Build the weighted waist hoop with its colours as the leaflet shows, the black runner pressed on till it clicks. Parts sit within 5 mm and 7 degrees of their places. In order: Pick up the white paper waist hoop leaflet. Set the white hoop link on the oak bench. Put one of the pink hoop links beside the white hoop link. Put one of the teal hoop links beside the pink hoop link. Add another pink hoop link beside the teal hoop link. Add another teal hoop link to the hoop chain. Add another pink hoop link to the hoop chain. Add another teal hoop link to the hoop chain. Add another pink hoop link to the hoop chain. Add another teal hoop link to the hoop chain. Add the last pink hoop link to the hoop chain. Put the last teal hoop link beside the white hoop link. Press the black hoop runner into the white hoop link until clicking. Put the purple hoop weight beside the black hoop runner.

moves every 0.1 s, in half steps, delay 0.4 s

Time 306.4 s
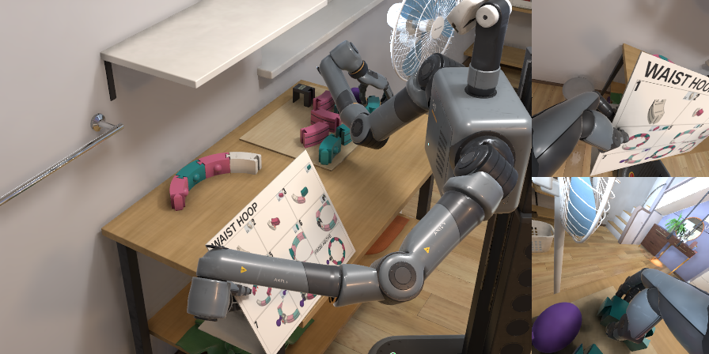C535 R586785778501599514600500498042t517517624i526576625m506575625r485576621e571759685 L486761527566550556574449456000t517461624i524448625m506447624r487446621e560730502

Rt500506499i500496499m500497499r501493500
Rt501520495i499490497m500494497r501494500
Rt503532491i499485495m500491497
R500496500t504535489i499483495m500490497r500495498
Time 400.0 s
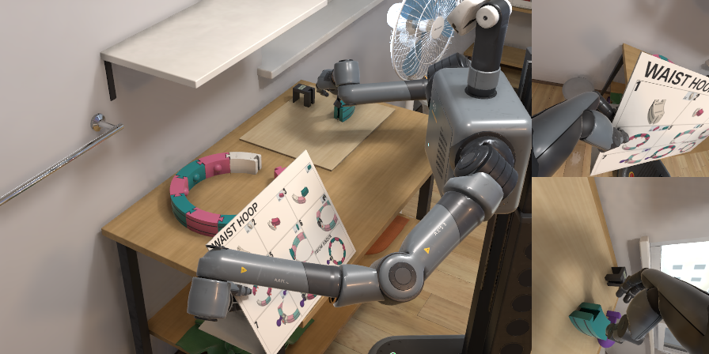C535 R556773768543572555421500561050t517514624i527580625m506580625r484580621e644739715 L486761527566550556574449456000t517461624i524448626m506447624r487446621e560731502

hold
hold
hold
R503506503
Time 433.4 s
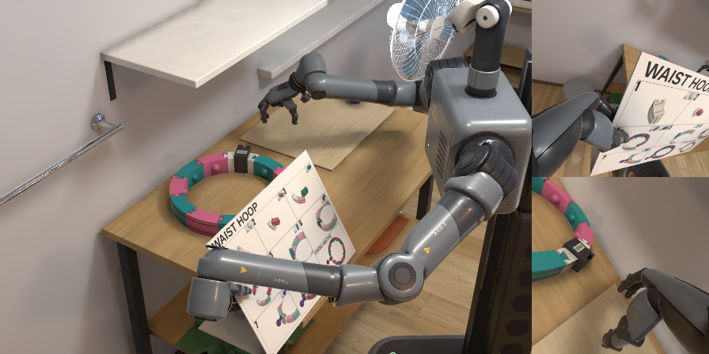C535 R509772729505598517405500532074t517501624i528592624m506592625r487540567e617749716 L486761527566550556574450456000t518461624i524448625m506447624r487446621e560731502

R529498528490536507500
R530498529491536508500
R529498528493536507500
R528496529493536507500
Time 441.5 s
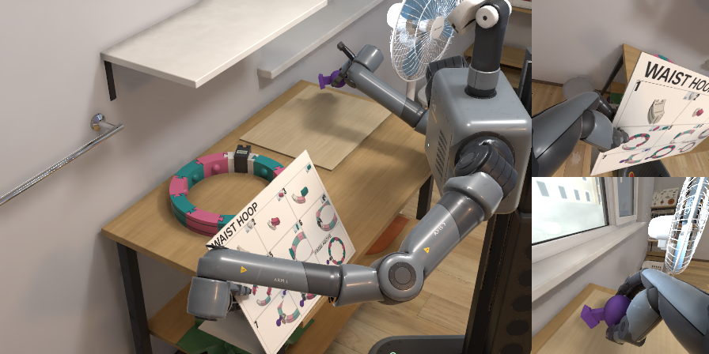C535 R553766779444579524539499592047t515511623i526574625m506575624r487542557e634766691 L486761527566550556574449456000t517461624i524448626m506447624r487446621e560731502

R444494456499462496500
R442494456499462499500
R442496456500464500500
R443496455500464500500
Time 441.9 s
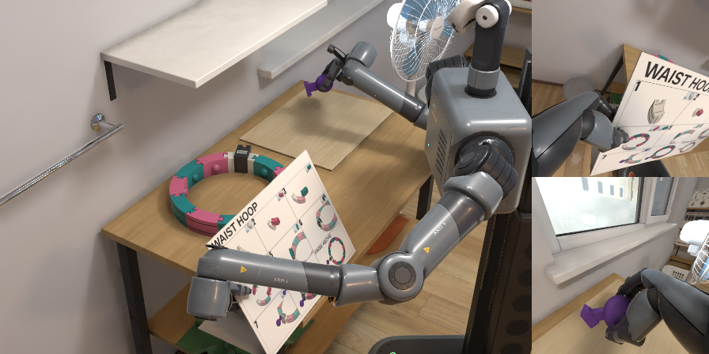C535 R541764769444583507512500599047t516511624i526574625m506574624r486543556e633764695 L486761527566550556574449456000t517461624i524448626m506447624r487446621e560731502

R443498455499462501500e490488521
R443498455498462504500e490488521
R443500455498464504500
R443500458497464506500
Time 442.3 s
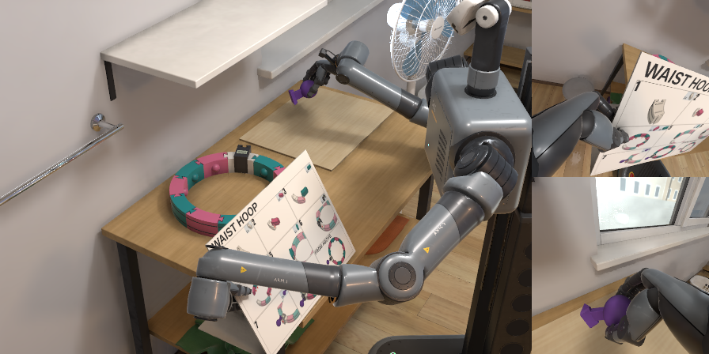C535 R528764758446584491484500599047t517511624i526574625m506574624r486543556e631762699 L486761527566550556574449456000t517461624i524448625m506447624r487446621e560731502

R443502458496464507500
R443502458497464508500 Lr500504498
R444504456494464508500
R444504456493464510500
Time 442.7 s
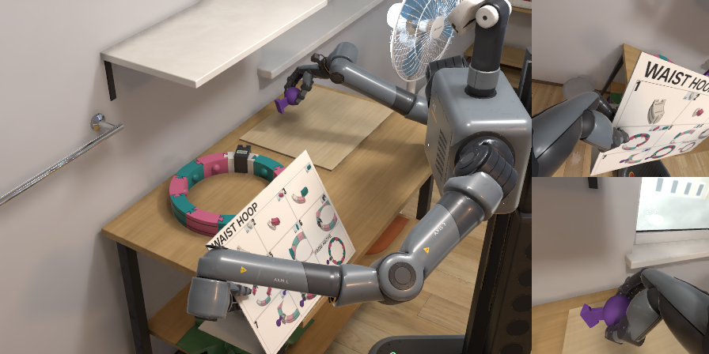C535 R515764748449583476457500590047t517511624i526574625m506574624r486543556e627760704 L486761527566550556574449456000t517461624i524448626m506447624r487446621e560731502

R446506458493464510500
R447510459490466510500
R449512458489468508500
R453512459489468508500
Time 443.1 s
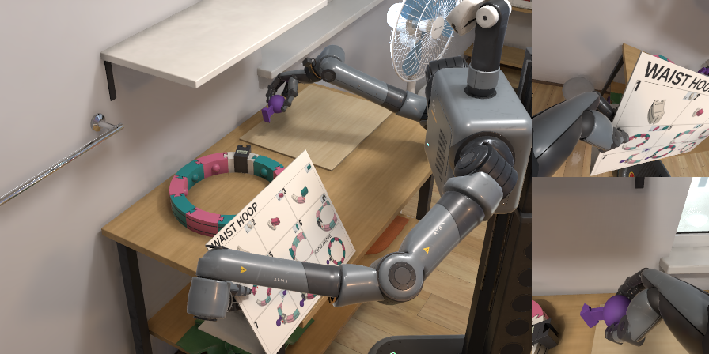C535 R502766737454579459433500575047t517511624i526574625m506574624r486543556e620758707 L486761527566550556574449456000t517461624i524448625m506447624r487446621e560731502

R460514467489472508500
R467514477490480507500
R473514484493486504500
R480514491496490501500
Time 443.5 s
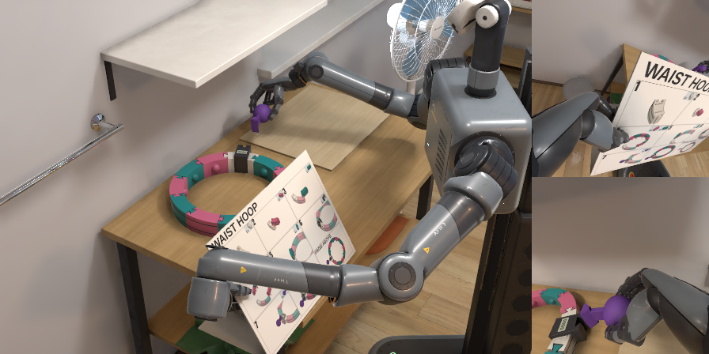C535 R492768728461574444418500557047t517511624i526574625m506574624r486543556e613757709 L486761527566550556574449456000t517461624i524448625m506447624r487446621e560731502

R489512497
hold
R500498500499500501500
hold
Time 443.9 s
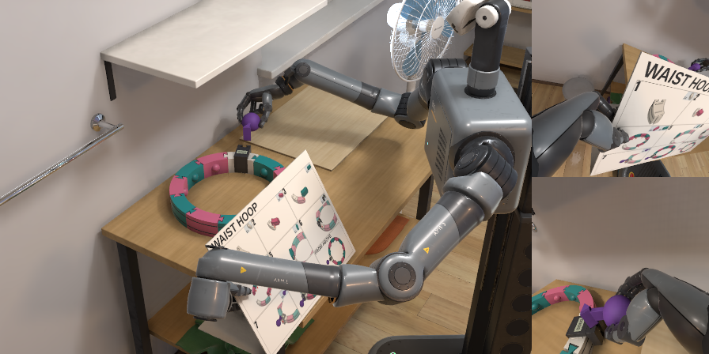C535 R484772722469567433409500541047t517511624i526574625m506574624r486543556e602756709 L486761527566550556574449456000t517461624i524448625m506447624r487446621e560731502

hold
hold
R501498499499502499500
R497502497494504497500
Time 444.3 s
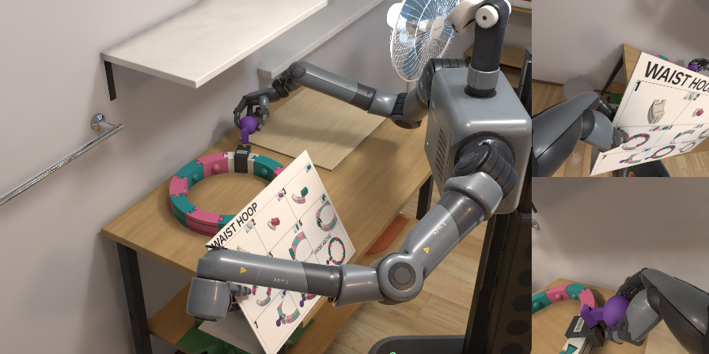C535 R483773722470567432408500540047t517511624i526574625m506574624r486543556e602756708 L486761527566550556574449456000t517461624i524448625m506447624r487446621e560731502

R496506496493502498500
R499508499
R500508500
R500508500
R503508500
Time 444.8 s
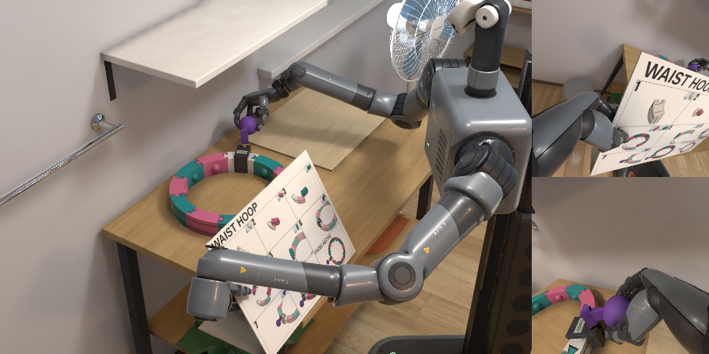C535 R482774721470565431409502542047t517511624i526574625m506574624r486543556e601757708 L486761527566550556574449456000t517461624i524448625m506447624r487446621e560731502

R503508500
R501508501
R500508500
R501506499 Lr499503499
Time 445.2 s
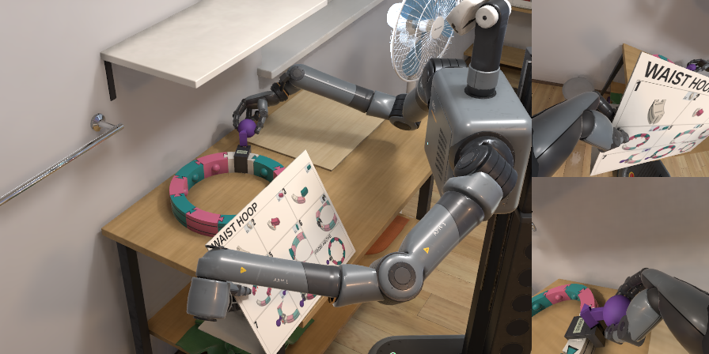C535 R482776721470565430409502541047t517511624i526574625m506574624r486543556e601757707 L486761527566550556574449456000t517461624i524448625m506447624r487446621e560731502

R503506500
R501508501
R501510501
R500508500
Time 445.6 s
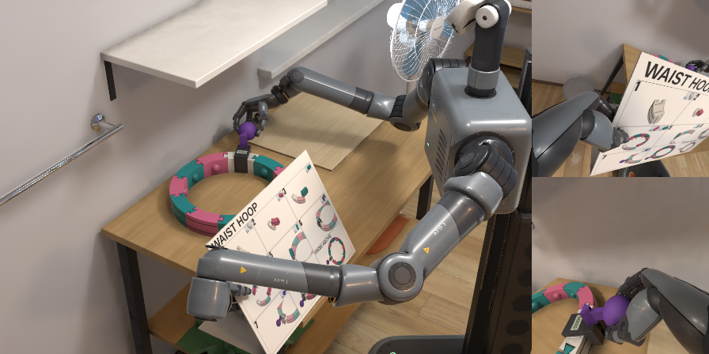C535 R482779721470565430409502542047t517511624i526574625m506574624r486543556e601758707 L486761527567550556574449456000t517461624i524448625m506447624r487446621e560731502

R501508499
R501508499
R501508501
R501508501
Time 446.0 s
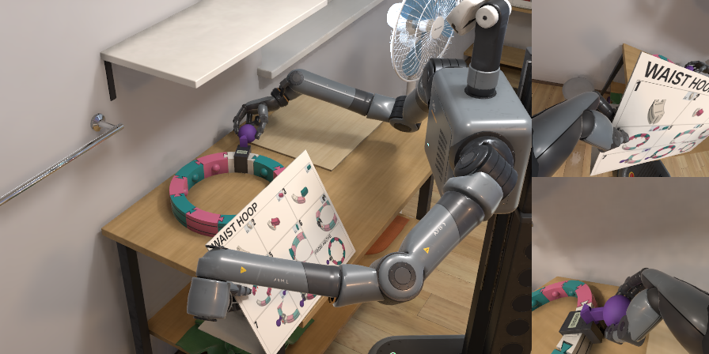C535 R482781721470565430409502542047t517511624i526574625m506574624r486543556e601758706 L486761527566550556574449456000t517461624i524448625m506447624r487446621e560731502

R500508500
R501508499
R501508499
R501508501
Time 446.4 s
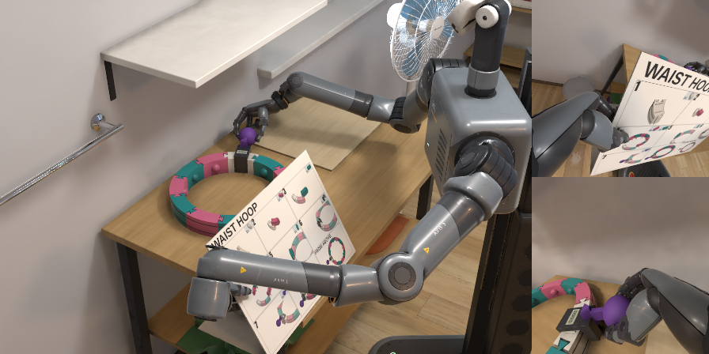C535 R482783721470565430409502541047t517511624i526574625m506574624r486543556e600758706 L486761527566550556574449456000t517461624i524448625m506447624r487446621e560731502

R501508501
R501508501
R501508499
R501508499
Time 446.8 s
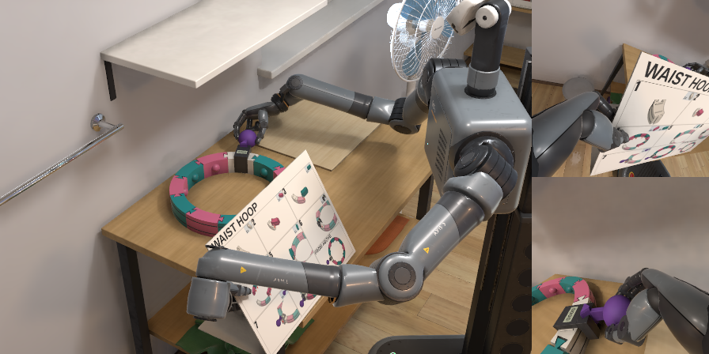C535 R482786721470565430409502542047t517511624i526574625m506574624r486543556e600759705 L486761527566550556574449456000t517461624i524448625m506447624r487446621e560731502

R501508501
R501508501
R500508500
R500508500
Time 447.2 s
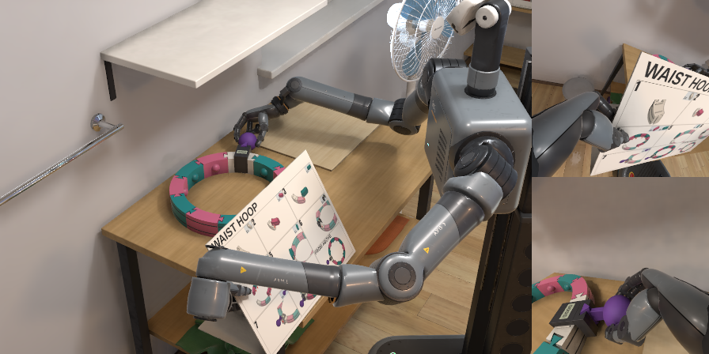C535 R482788721470565430409502541047t517511624i526574625m506574624r486543556e600759705 L486761527566550556574449456000t517461624i524448625m506447624r487446621e560731502

R500506500
R503504500
R503502500
hold
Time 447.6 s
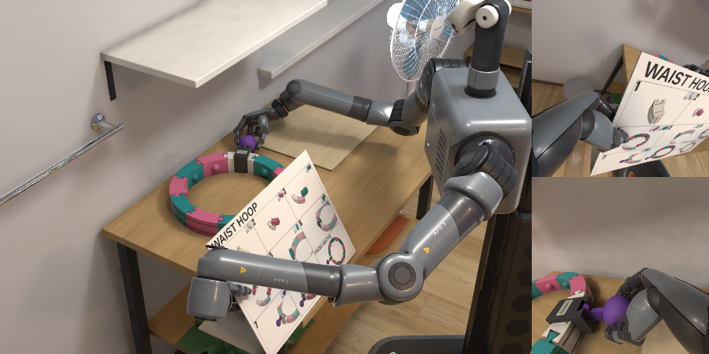C535 R482791721470565430409502541047t517511624i526574625m506574624r486543556e599760704 L486761527566550556574449456000t517461624i524448625m506447624r487446621e560731502

hold
R500498500
hold
hold
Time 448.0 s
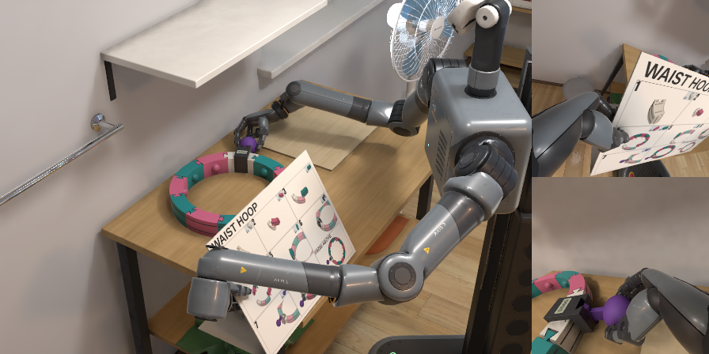C535 R482792721469565430409502542047t517511624i526574625m506574624r486543556e600760704 L486761527566550556574449456000t517461624i524448626m506447624r487446621e560731502

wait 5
Rt502526496i499487497m500488497
Rt501508500i500496500m500496500
Rt500499500i500501500m500501500
Rt500499500i500501500m500501500
Rt500499500i500502500m500502500
Rt500499500i500502500m500502500
Rt501496500i501507500m500507500r500499502
Rt501493500i501512500m500513500r500498506
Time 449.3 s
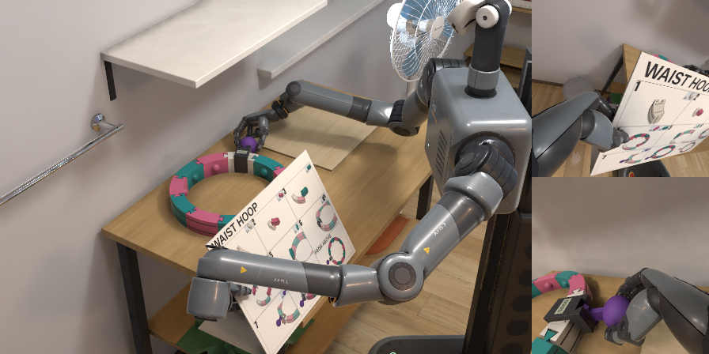C535 R482791721470565430409502542051t517508624i526576625m506576625r486543556e599760704 L486761527566550556574449456000t517461624i524448626m506447624r487446621e560731502

Rt500494500i501512500m500512500r500498507
Rt500498500r500498506
Rr500499505
hold
R500496500t500501500
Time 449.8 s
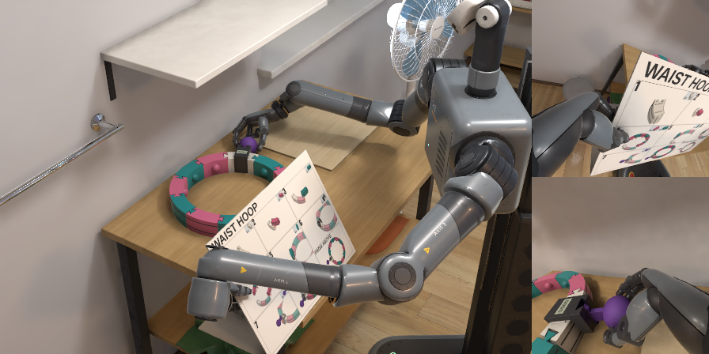C535 R482791721470565430409502542066t517503624i527586625m506586625r487541560e599760704 L486761527566550556574449456000t517461624i524448626m506447624r487446621e560731502

R501480499
R501458499
R500436500
R504422502
